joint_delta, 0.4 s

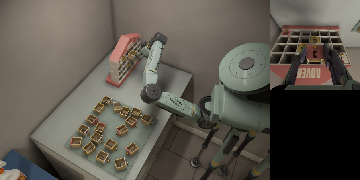R joints -11 112 71 95 -78 -94 -71, 725 -352 233, 59 -15 -79, 25 97 0, 49. Torso joints 556. Base. Camera 431 787 1255, 18 -62 -76, -97 -26 -1

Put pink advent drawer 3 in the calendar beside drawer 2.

R507500508479503507512491 B500500500
